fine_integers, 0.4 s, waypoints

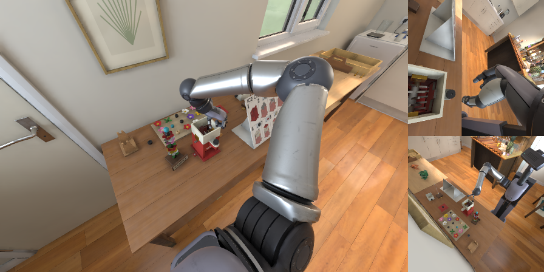R 416 -324 261, 0 0 -100, -61 -79 0, 24, tips 13 14 105, 13 64 106, 5 37 62, -8 34 55. Base. Head -35 50. Camera 114 -46 685, 53 -37 -77, -57 -82 0
41617,-32379,26073,29746,-10085,-13,2417,1253,1376,10487,1280,6443,10562,496,3662,6208,-820,3365,5537,0,0,0,-6101,8715

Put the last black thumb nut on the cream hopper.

41617,-32379,26073,29795,-10040,-33,2419,1258,1371,10487,1279,6419,10564,515,3585,6158,-818,3364,5545,-364,-3701,849,-6092,8714
